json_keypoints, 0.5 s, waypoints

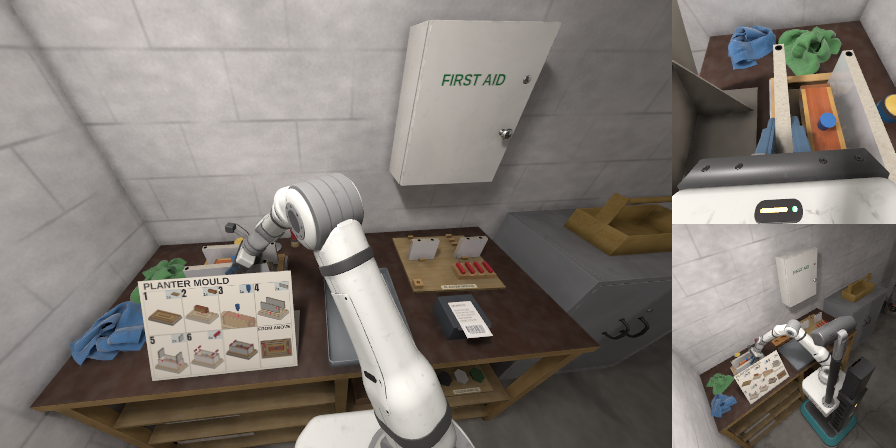R 555 446 147, 0 70 -71, 100 0 0, 19. Base. Head -5 36. Camera 11 143 704, 81 -7 -59, -9 -100 0
{"arm": {"points": [554.7, 361.6, 232.2, 535.2, 446.1, 147.0, 573.9, 446.3, 147.1]}, "base": [0.0, 0.0, 0.000], "head": [-0.086, 0.627]}

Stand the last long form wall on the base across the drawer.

{"arm": {"points": [554.8, 363.5, 224.6, 544.9, 447.7, 139.1, 564.9, 447.7, 139.1]}}
